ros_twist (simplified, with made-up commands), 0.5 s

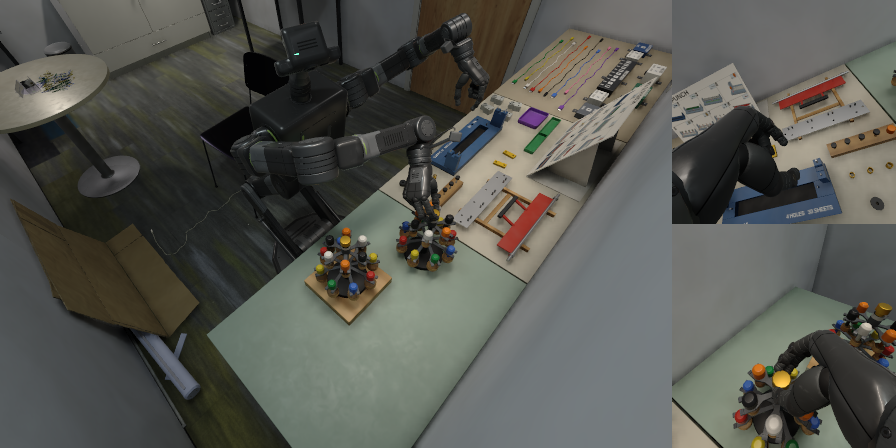R 561 5 212, 51 13 -85, 24 -97 0, 19, tips 13 30 124, 24 62 125, 7 66 126, -10 41 57, -21 41 51. L 400 400 278, 3 -20 -98, -99 -15 0, 21, tips 15 -22 124, 15 -72 126, 6 -43 74, -10 -40 66, -21 -39 59. Base. Camera 788 -553 913, -46 40 -80, 71 70 -6

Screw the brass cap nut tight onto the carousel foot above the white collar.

right_twist: {linear: {x: 0.000, y: -0.001, z: 0.004}, angular: {x: 0.00, y: -0.01, z: -0.01}}
right_gripper: {position: 0.028}
right_thumb: {thumb_x: -0.008, thumb_y: -0.060, thumb_z: 0.018}
right_index: {index_x: 0.004, index_y: 0.036, index_z: 0.011}
right_middle: {middle_x: 0.003, middle_y: 0.039, middle_z: 0.012}
right_ring: {ring_x: 0.000, ring_y: 0.000, ring_z: 0.003}
right_little: {little_x: 0.000, little_y: -0.002, little_z: 0.004}
left_twist: {linear: {x: 0.000, y: -0.001, z: 0.000}, angular: {x: 0.00, y: 0.00, z: 0.00}}
left_gripper: {position: 0.020}
left_thumb: {thumb_x: 0.000, thumb_y: 0.000, thumb_z: 0.000}
left_index: {index_x: 0.000, index_y: 0.000, index_z: 0.000}
left_middle: {middle_x: 0.000, middle_y: 0.000, middle_z: 0.000}
left_ring: {ring_x: 0.000, ring_y: 0.000, ring_z: 0.000}
left_little: {little_x: 0.000, little_y: 0.000, little_z: 0.000}
cmd_vel: {linear: {x: 0.000, y: 0.000}, angular: {z: 0.000}}
